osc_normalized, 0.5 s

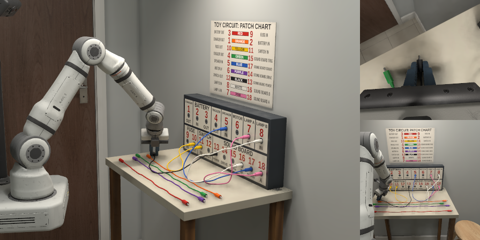R 518 326 15, 2 50 -87, 100 -4 0, 12. Base. Camera 327 -1771 592, 14 97 -20, 99 -14 1

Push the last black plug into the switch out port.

[0.010, -0.009, 0.112, 0.003, 0.008, -0.099, 1.00, 0.000, 0.000, 0.000]
